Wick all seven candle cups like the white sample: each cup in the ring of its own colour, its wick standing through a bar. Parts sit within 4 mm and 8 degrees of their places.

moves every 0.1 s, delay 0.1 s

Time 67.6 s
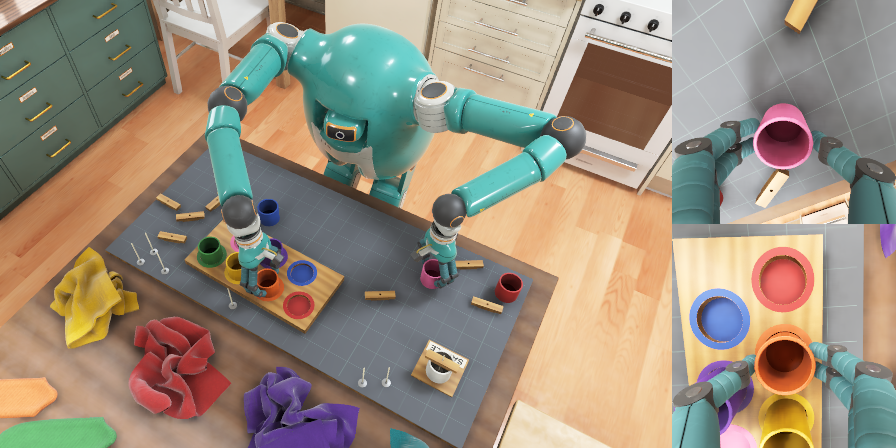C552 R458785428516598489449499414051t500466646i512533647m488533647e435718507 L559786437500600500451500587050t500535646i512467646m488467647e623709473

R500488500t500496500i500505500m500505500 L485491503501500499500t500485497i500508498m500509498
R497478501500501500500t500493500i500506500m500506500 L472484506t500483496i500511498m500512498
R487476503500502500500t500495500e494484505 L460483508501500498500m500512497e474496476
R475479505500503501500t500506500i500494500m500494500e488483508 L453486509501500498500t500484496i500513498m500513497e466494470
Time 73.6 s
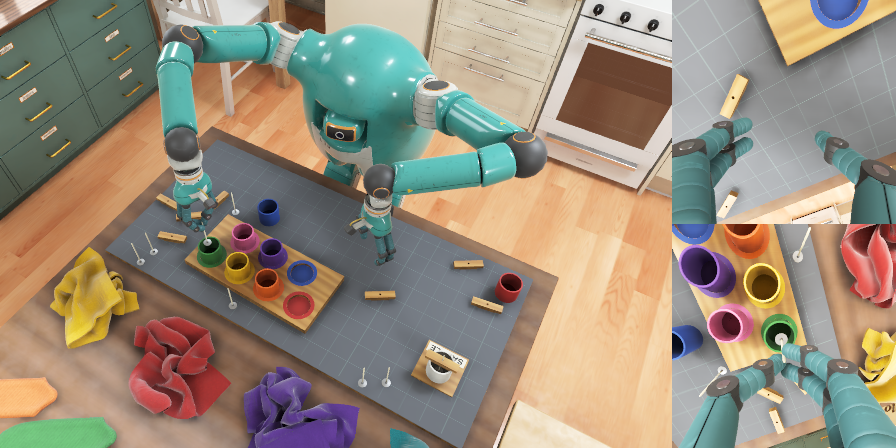C552 R419761452500599489428492431000t500493645i512506646m488504646e409694532 L524772445498600500451500587065t500542646i512459647m488459647e599703455

L551499489
L552500489
L551500489
L551500489
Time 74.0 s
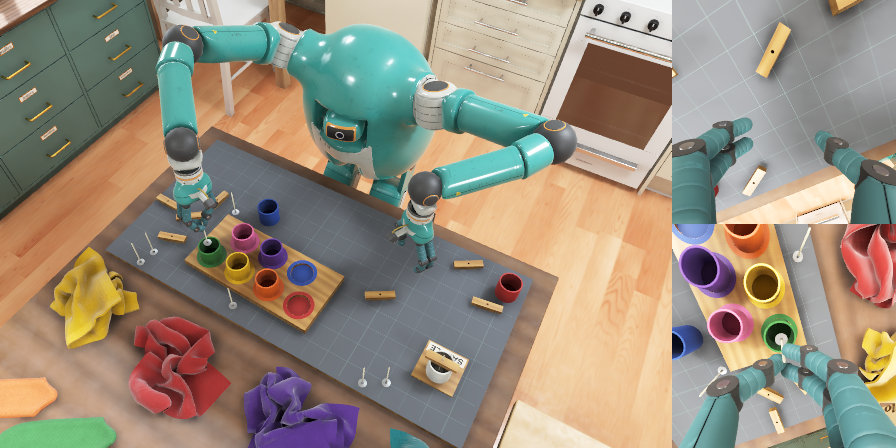C552 R419761452500599490428492431000t500493645i512506646m488504646e409694532 L547772440498600499451500587065t500542646i512459647m488459647e617706468

L551500489
L551500489
L551500489e518506527
L551501489e515507524
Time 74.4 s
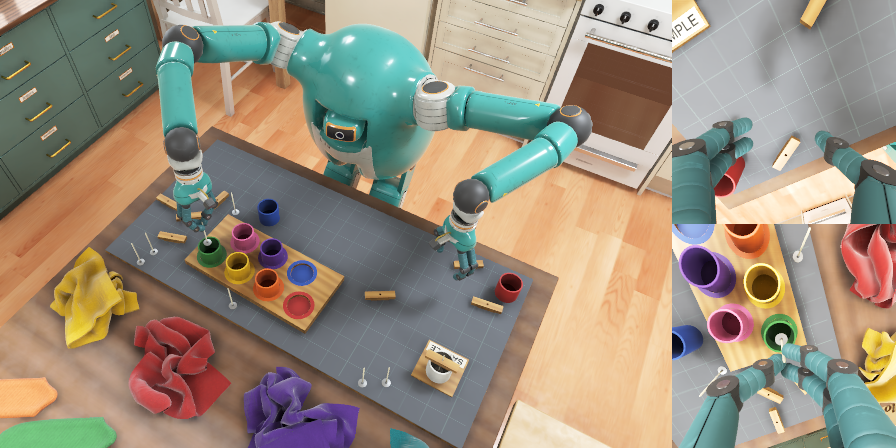C552 R419761452500599490428492431000t500493645i512506646m488504646e409694532 L570772435499600499451500587065t500542646i512459647m488459647e629708482

L551502489e512505522
L551502489500500499500e510503520
L547505490e507503515
L541507491
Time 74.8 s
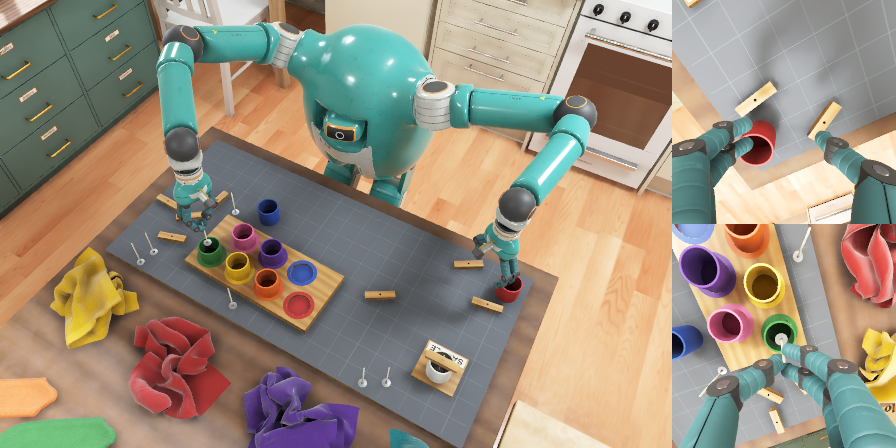C552 R419761452500599490428492431000t500493645i512506646m488504646e409694532 L596773429499600500451500587065t500542646i512459647m488459647e636711494

L527506494
L510502498
L501501500
hold
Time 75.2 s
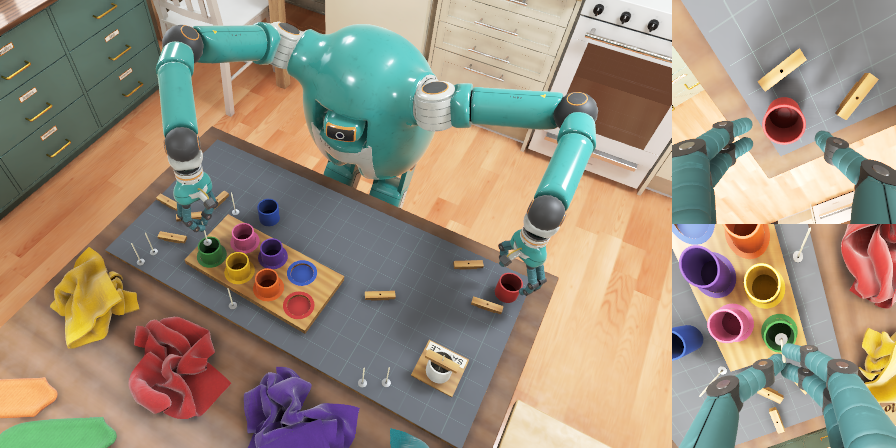C552 R419761452499599490428492431000t500493645i512506646m488504646e409694532 L605775427499600500451500587065t500542646i512459647m488459647e636711495

hold
R500509500 L500509499
R500520500501500499500 L500521499
R500526500 L499524500
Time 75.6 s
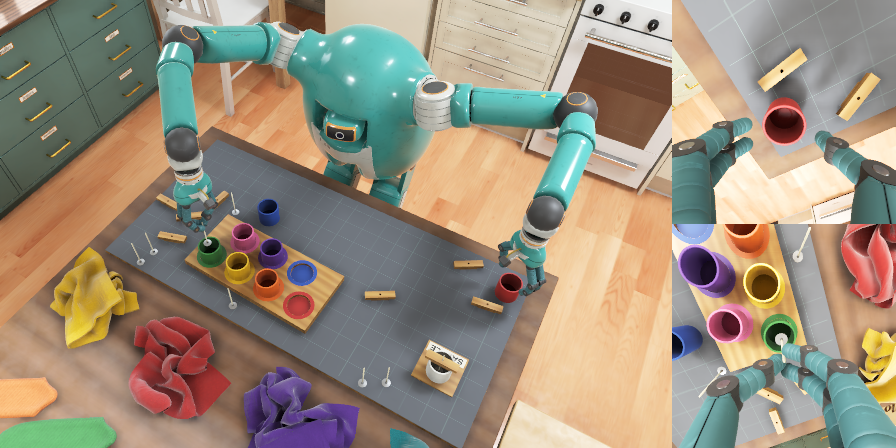C552 R419764452500599490428493431000t500493645i512506646m488504646e408696531 L605778427500600499451500587065t500542646i512459647m488459647e636711495

R500526499 L499519500t500498500i500502500m500502500
R500521500 L500512500t500495500i500505500m500505500
R500516500t500502499 L500506500
R500510500t500501500i500499500m500499500 L500502500t500495500i500505500m500505500
